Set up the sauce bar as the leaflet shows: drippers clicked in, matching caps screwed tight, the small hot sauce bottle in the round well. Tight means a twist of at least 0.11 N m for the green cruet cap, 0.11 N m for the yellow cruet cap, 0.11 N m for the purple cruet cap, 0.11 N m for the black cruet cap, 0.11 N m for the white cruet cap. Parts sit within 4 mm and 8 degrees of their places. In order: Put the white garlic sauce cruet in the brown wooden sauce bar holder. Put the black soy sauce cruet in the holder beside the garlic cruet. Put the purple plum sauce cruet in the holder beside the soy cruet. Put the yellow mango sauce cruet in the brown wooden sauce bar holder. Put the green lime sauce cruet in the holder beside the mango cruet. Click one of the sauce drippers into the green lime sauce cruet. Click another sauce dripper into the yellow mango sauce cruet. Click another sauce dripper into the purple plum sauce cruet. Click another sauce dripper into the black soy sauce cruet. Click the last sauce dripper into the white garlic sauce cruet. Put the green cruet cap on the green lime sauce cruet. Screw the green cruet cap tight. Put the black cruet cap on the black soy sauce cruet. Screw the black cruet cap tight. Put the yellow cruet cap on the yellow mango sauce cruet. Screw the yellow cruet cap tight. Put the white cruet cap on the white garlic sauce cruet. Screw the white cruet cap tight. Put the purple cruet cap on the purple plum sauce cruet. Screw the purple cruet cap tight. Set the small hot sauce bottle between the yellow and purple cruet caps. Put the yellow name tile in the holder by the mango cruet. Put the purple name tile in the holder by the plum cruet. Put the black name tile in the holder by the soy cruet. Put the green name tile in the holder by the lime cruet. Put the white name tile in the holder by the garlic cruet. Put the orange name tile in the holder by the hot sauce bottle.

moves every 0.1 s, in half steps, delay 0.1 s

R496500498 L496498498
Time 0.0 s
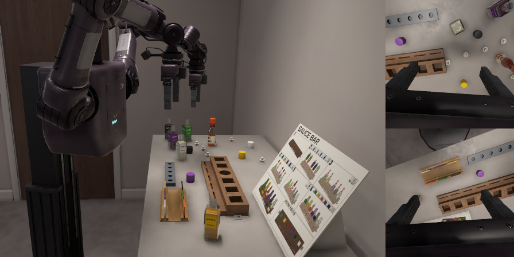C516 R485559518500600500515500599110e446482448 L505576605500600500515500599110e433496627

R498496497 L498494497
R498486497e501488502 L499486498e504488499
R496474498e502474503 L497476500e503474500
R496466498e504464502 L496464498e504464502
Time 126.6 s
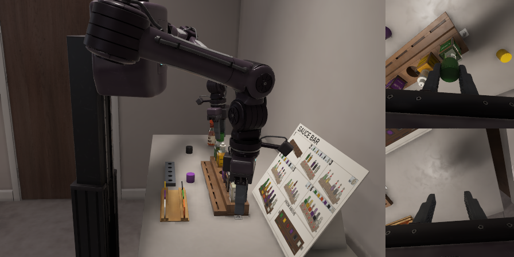C516 R531597425500600500476500403051e469502397 L532608589511599494551500586030e491509654

L498508501498414501500
L498508501500414500500
L497506500500422500500
L493504498498452501500e523500490
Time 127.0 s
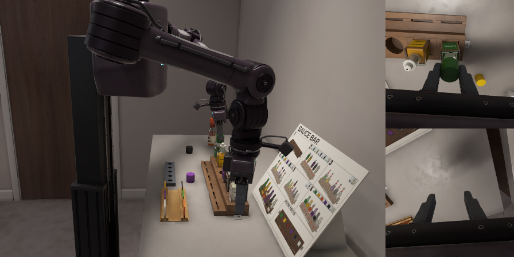C516 R531597425500600500476500403051e469502397 L532609589513599502490500599031e496511652

L495504496498480501500
L496504498
hold
L496504498498506501500
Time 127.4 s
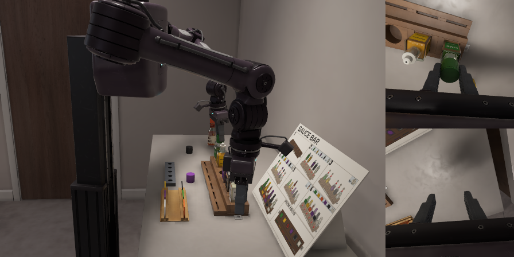C516 R531597425500600500476500403051e468502397 L532609589512599503475500597030e499511650

L496504498498546501500
L496504498498592501500
L494504499500612500500
L494504499500616500500
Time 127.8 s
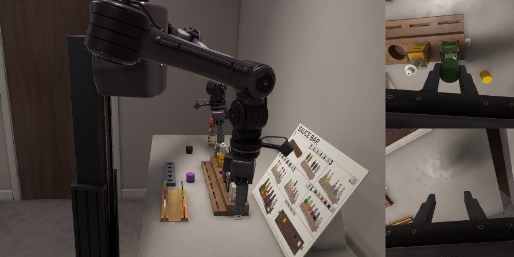C516 R531597425500600500476500403051e469502397 L532610589513599498520500598030e495510652

L494504499501614502500
L494504499501614502500e502496499
L494504499500616503500
L494504499500616500500
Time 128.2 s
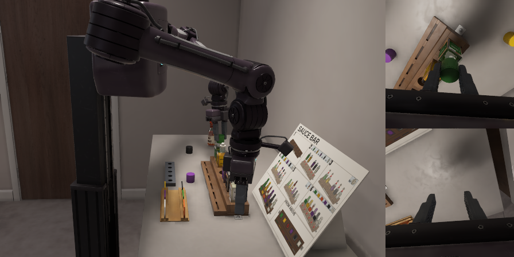C516 R531597425500600500476500403051e469502397 L532610589507599490587499549030e492510653

L494504499500616500500e526496491
L494504499500616500500
L494504499500616500500
L496504501500614500500
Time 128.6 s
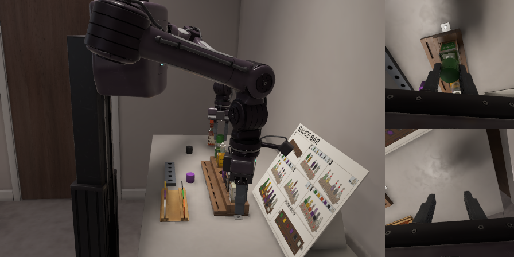C516 R531597425500600500476500403051e469502397 L532610589495599489589499455030e497509651

L496504501500614500500
L496504501500616500500e541496478
L496504501500616500500
L497504500500616500500
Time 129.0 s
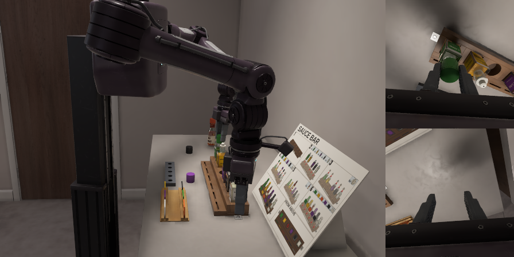C516 R531597425500600500476500403051e469502397 L532610589489599497524500403030e505508647

L497504500498614501500e536494478
L497504500498614501500
L496504501498616501500
L497504500498616501500e522492483
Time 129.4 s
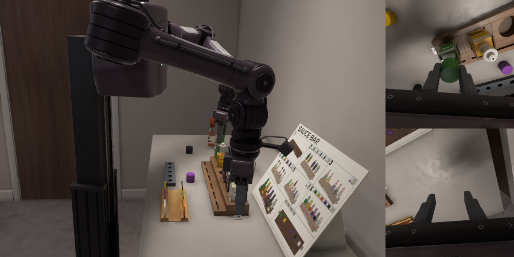C516 R531597425500600500476500403051e468502397 L532610589490599507451501413030e510507644

L496504498498616501500
L496504498498614501500
L496504498498614501500e504492499
L496504498498616501500
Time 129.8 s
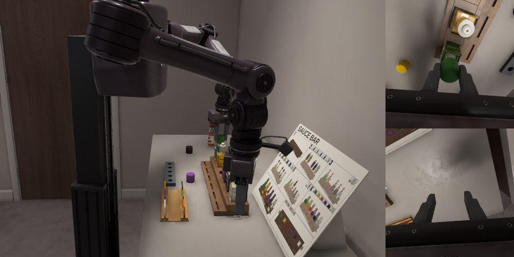C516 R531597425500600500476500403051e468502397 L532610589498599513402501481030e513506642

L496504498498616501500
L496504498498606501510
L496504498498566501500
hold
